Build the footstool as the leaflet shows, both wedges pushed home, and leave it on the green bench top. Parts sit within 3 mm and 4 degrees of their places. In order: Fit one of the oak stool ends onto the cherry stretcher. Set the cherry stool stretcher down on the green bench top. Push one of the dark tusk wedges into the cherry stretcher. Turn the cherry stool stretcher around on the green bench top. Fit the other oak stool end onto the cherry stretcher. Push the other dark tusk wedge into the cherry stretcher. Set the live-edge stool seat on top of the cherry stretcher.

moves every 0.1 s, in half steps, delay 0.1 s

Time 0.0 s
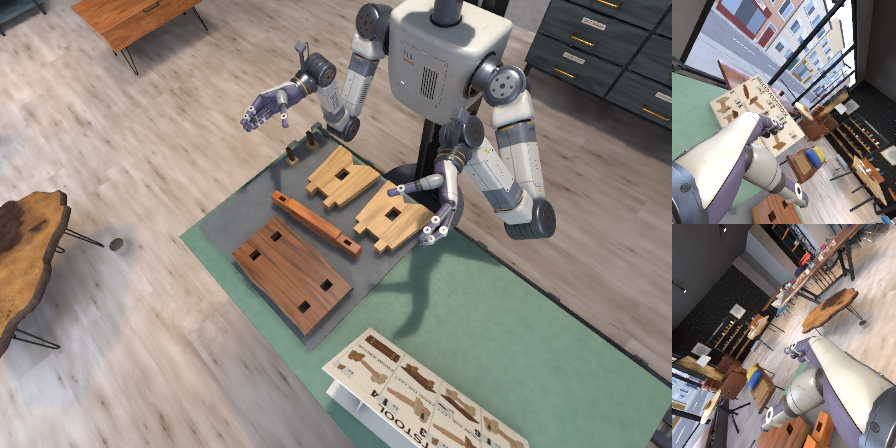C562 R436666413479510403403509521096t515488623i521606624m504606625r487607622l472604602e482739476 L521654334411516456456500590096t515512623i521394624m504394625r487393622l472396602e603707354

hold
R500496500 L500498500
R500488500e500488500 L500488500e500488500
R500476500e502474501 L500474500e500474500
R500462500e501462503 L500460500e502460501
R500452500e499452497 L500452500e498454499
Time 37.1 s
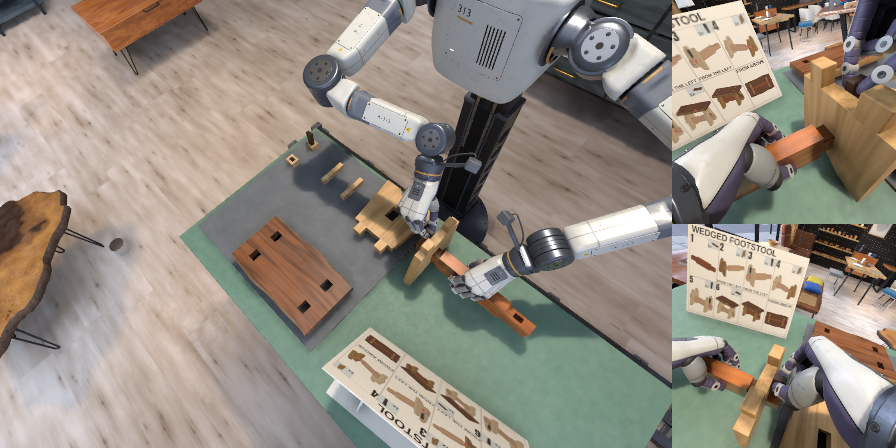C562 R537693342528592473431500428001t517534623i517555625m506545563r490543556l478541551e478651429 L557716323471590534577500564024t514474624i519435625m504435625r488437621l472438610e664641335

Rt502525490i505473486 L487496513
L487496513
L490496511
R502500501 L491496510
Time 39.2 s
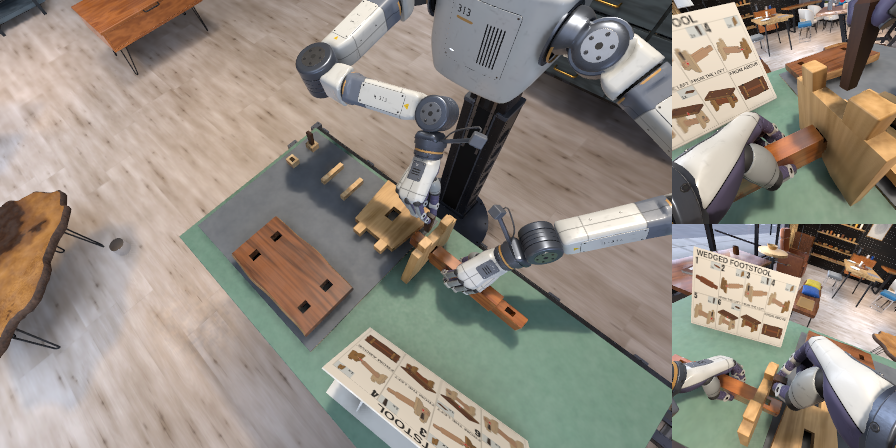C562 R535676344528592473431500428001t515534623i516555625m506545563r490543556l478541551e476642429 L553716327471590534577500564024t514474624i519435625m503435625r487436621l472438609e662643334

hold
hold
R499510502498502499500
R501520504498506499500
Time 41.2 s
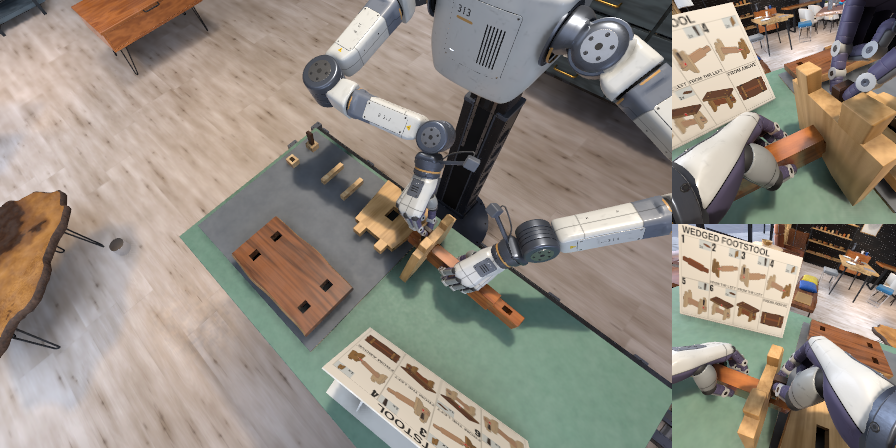C562 R536693344527592471428500431001t515534623i516555625m506545563r490543556l478541551e478652430 L552716328471590534577500564024t514474624i522435626m504435625r487436622l470438609e662644334

R500482500
R499468502
R497456503e493474496
R494446504e489466496
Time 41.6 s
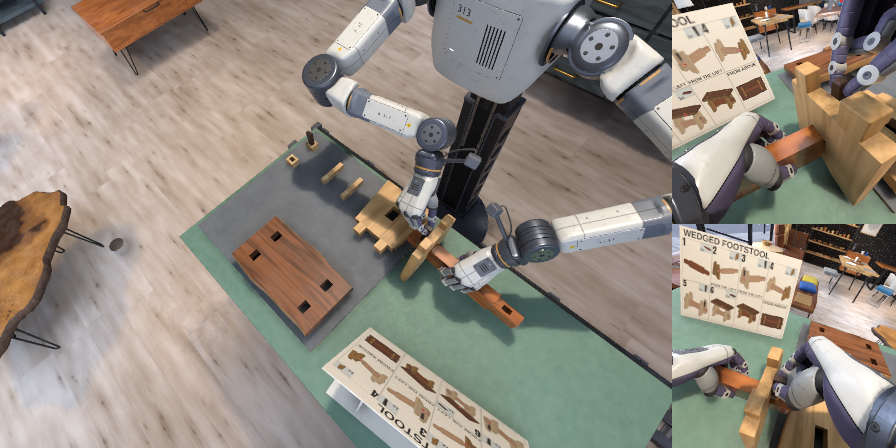C562 R536690344527592471428500431001t515534623i516555625m506545563r490543556l478541551e478651430 L552716329471589534577500564024t514474624i521435626m504435625r487436622l470438609e662644334

R494442506e491464495
R494446506
R494456506
R494470504
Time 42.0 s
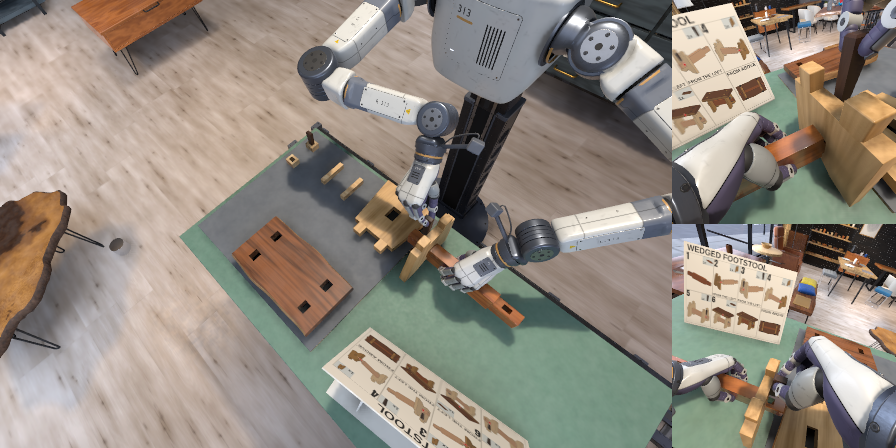C562 R535679345527592471428500431001t515534623i516555625m506545563r490543556l478541551e476645429 L552716329471589534577500563024t514474624i521435626m504435625r487436622l471438609e662644334

R499482504
Li499522492r500505498l502502500
R500496500
hold
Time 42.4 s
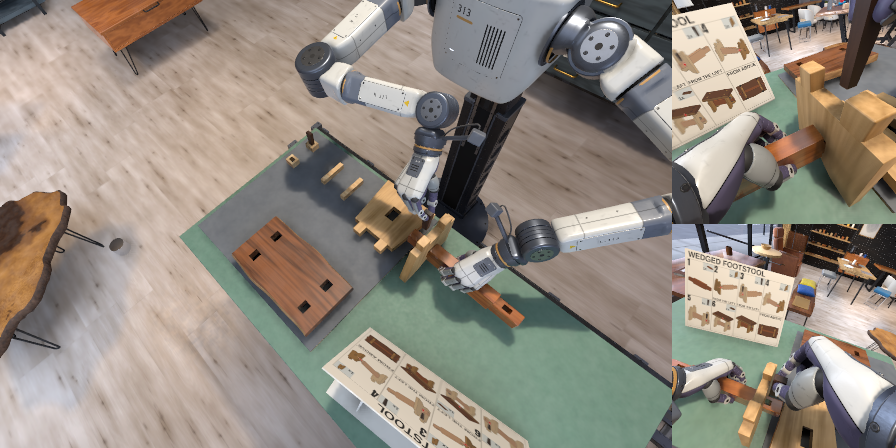C562 R534675345527592471428500431001t515534623i516555625m506545563r490543556l478541551e475643429 L552716329471590534577500564024t514474624i521435626m504435625r487436622l471438609e662644334

hold
hold
hold
R502508501
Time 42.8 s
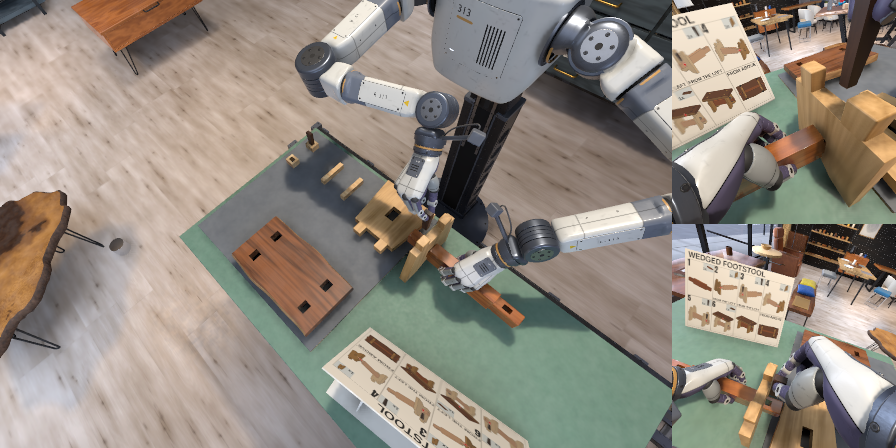C562 R534675345527592471428500431001t515534623i516555625m506545563r490543556l478541551e475643429 L552716329471589534577500564024t514474624i521435626m504435625r486437621l472438610e662644334

R500520500
R500536500502502501500
R500546500
R502554501500502500500e508524502
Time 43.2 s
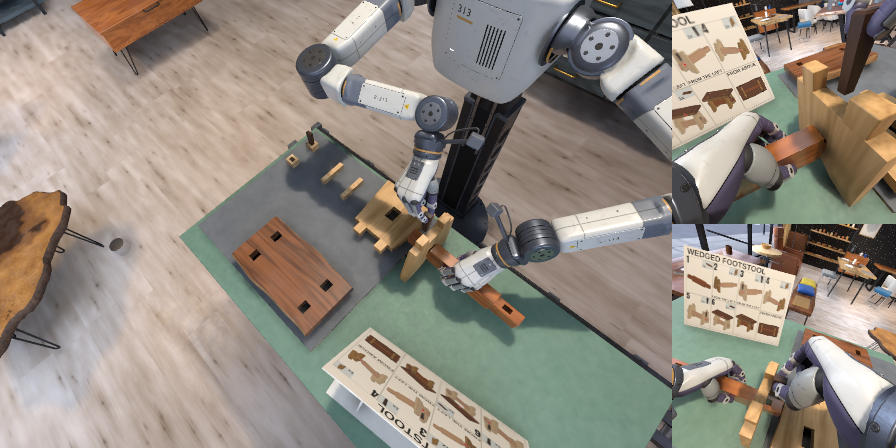C562 R534678345527592471427500431001t515534623i516555625m506545563r490543556l478541551e476644430 L552716329471590534577500563024t514474624i521435626m504435625r486437621l472438610e662644334

R502552501e504522506
R500550500e504522506
R502542501
R502532501
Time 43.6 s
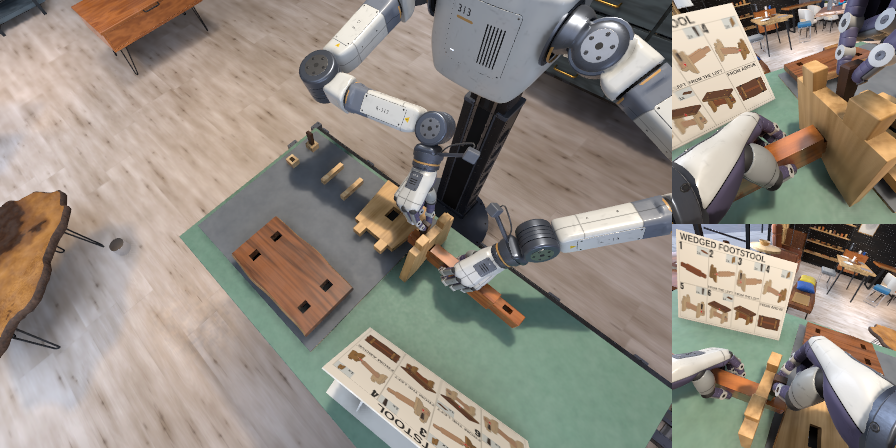C562 R534687345527592471427500432001t515534623i516555625m506545563r490543556l478541551e477649431 L552716328471590534577500563024t514474624i521435626m504435625r486437621l472438610e662644334

R502520501
hold
R500504500
hold
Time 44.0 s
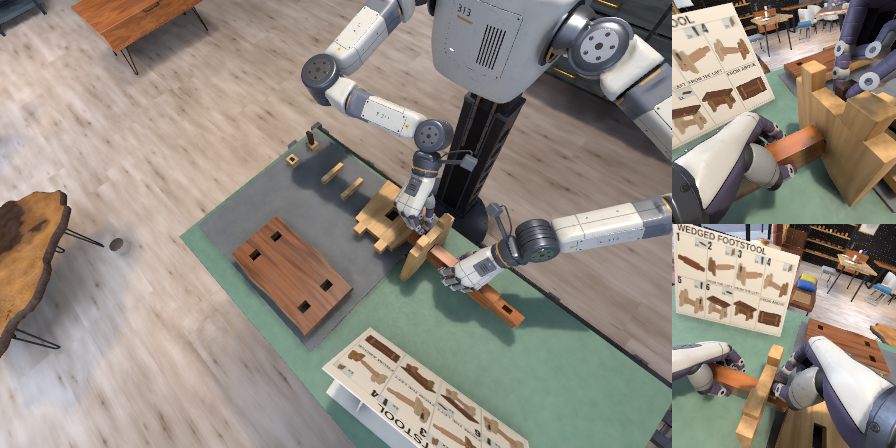C562 R535693345527592471427500432001t515534623i516555625m506545563r490543556l478541551e477652431 L552716329471589534577500563024t514474624i521435626m504435625r486437621l472438610e662644334

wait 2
R500504500
R499510502
R499516502
R499518502
